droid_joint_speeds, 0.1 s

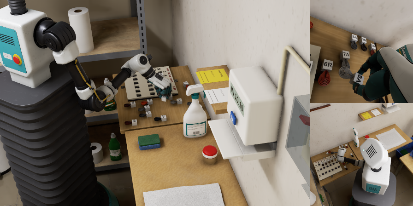R joints 5 11 92 -27 -86 73, 416 -403 883, 1 -4 -100, 27 -96 5, 8, tips 15 29 124, 16 61 125, 7 44 64, -10 41 57, -21 40 52. Torso joints 454. Base. Camera -1058 -1338 2092, 67 46 -58, 53 -85 -5

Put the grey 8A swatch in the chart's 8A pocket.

[-0.27, 0.10, 0.34, 0.44, 0.64, -1.04, 1.00, 0.000, 0.000, 0.000, 0.000, 0.000, 0.000, 0.001, 0.010, -0.004, -0.009, 0.007, -0.006, 0.000, 0.000, 0.000, 0.000, 0.000, 0.000, 0.00]
